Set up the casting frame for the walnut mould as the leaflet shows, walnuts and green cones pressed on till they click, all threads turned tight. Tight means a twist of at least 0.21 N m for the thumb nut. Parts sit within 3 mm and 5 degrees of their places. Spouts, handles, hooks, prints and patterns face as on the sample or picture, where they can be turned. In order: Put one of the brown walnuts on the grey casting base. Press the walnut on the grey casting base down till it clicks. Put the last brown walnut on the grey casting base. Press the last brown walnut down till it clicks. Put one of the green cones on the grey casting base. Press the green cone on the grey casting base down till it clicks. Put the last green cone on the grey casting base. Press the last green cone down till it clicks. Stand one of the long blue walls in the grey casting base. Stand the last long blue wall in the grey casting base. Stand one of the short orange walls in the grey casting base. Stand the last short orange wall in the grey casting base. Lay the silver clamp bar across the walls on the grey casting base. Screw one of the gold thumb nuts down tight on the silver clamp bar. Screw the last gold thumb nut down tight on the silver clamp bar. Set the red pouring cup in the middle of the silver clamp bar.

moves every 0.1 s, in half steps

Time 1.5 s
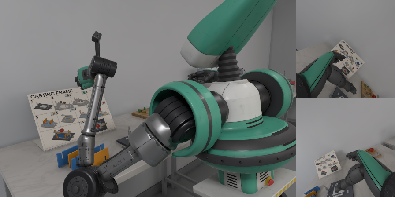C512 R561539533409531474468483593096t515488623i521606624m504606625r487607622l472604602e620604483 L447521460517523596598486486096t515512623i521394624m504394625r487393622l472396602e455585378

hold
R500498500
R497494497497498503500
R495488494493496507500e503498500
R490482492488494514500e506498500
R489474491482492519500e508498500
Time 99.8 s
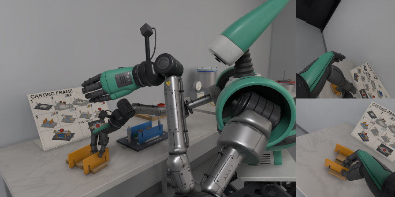C512 R445598450485596478417500556004t515535625i524555626m507554626r490540566l478539559e533571505 L465521409456523587587486548096t515512623i521394624m504394625r487393622l472396602e521585348

Rt500505498i500498499m499497498
R501500499t501511496i499497498m499495496r500500498l501500498
Rt501516493i498494497m499492495r500500497
Rt501516494i498494497l501500497
Rt501516494i498492497m499491496r500500497
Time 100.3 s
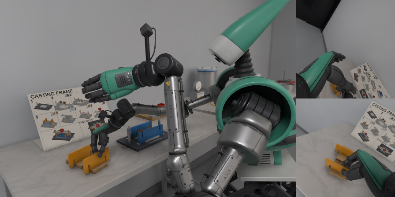C512 R445598450485596478417500556001t515538624i523554625m506554626r490540563l479539557e533571505 L465521409456523587587486548096t515512623i521394624m504394625r487393622l472396602e521585348

Rr500500497l500500498
R500490500l500500498
R500472500r500500497l500500498
R503450506500496500500e492476510
R508434512500492500500r500501497l500501498e493472522
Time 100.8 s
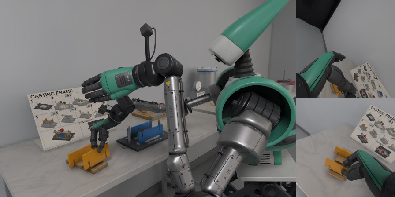C512 R445592451485596478416500555001t515537624i523554625m505553626r491540559l479540554e532569505 L465521409456523587587486548096t515512623i521394624m504394625r487393622l472396602e521585348

R516432529500482500500
R523440544499472499500
R528450558499466499500r499501499l500501498
R531458561500462500500
R534462561500462500500
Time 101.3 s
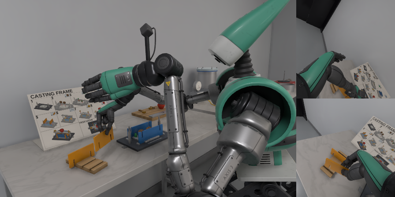C512 R451578462491596475405499531001t515537624i523554625m505553626r490541557l478541551e535566520 L465521409456523587587486548096t515512623i521394624m504394625r487393622l472396602e520585348

R532464560500460500500r500501499
R532468560501460499500
R531472561501460499500
R531474561499462499500
R531478561499462499500e534492547
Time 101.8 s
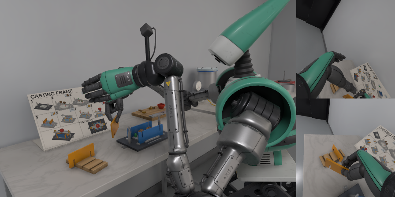C512 R460571478500596474400499498001t515537624i523554625m505553626r490542556l478541551e544566534 L465521409456523587587486548096t515512623i521394624m504394625r487393622l472396602e520585348

R532482560500460500500
R534488561500460500500
R532494560499460499500
R531496561500462497500
R531498561501462499500
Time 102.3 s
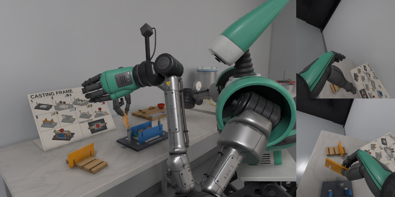C512 R468569493509597475407499464001t515537624i523554625m505553626r490542556l478541551e552566543 L465521409456523587587486548096t515512623i521394624m504394625r487393622l472396602e521585348

R531502561500460500500
R532504560500460500500
R531508558500462500500
R528520552500466500500
R523538544499470499500
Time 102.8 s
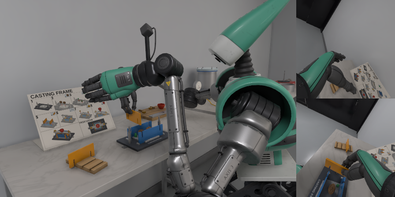C512 R476572507515597479423498437001t515538624i523554625m505553626r490542556l478541551e557566547 L465521409456523587587486548096t515512623i521394624m504394625r487393622l472396602e521585348

R516548529500480500500
R508542515501490499500
R503528503
hold
R501504499500500500500
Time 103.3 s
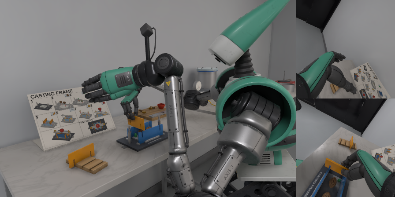C512 R478579510517597481427499432001t515538624i523554625m505553626r490542556l478541551e560569548 L465521409456523587587486548096t515512623i521394624m504394625r487393622l472396602e521585348

hold
hold
hold
R500500500499498501500
R501504499496496504500
R501508499494496505500
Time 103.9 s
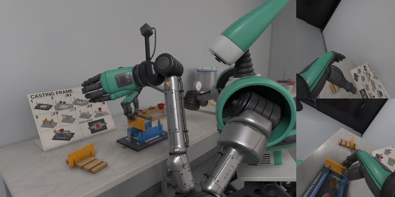C512 R478580510516597479428497430001t515538624i523554625m505553626r490542556l478541551e560570548 L465521409456523587587486548096t515512623i521394624m504394625r487393622l472396602e521585348

R501510499496498504500
R501512499497498503500
R501512499
R500510500
R500510500
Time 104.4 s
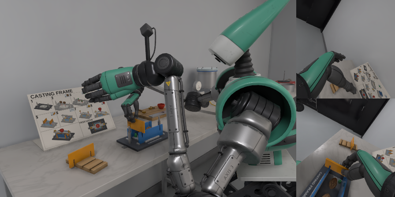C512 R478583510514596478429494430001t515538624i523554625m505553626r490542556l478541551e562572548 L465521409456523587587486548096t515512623i521394624m504394625r487393622l472396602e521585348

R500512500
R500512500
R500512500
R500510500
R500510500
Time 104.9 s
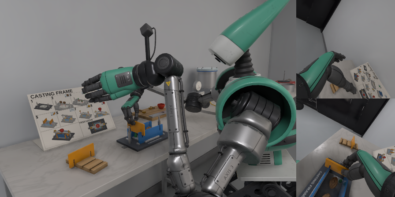C512 R478586510514596478429494430001t515538624i523554625m505553626r490542556l478541551e562573548 L465521409456523587587486548096t515512623i521394624m504394625r487393622l472396602e521585348

R500510500
R500512500t500515495r500501499
R501512499
R501512499
R500510500
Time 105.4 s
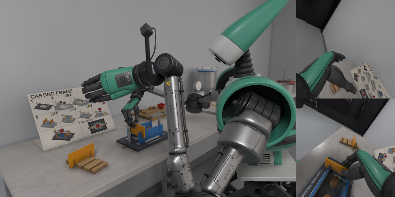C512 R478590510514596478429494430001t515537624i523554625m505553626r490543556l478541551e563574548 L465521409456523587587486548096t515512623i521394624m504394625r487393622l472396602e521585348

R499510499
R499510499
R500512500
R500514500
R500500500
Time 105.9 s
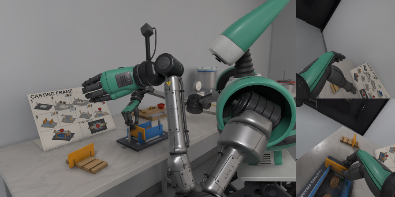C512 R478592510514596478429494430001t515537625i523554625m505553626r490543556l478541551e564575547 L465521409456523587587486548096t515512623i521394624m504394625r487393622l472396602e521585348

hold
R500488500
hold
hold
hold
hold
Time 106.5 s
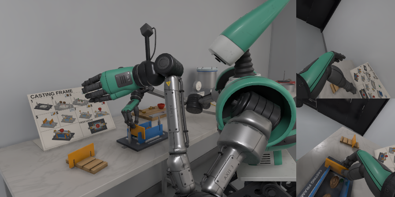C512 R478591510514596478429494430001t515537625i523554625m505553626r490543556l478541551e563575547 L465521409456523587587486548096t515512623i521394624m504394625r487393622l472396602e521585348

R500496500
R500494500
R500496500
R500502500
R501506501
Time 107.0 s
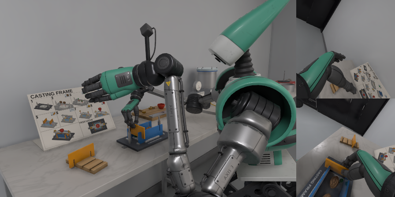C512 R477591510514596478429494430001t515537625i523554625m505553626r490543556l478541551e563575547 L465521409456523587587486548096t515512623i521394624m504394625r487393622l472396602e521585348

R501510501
R500512500
R500512500
R501510499
R501510499
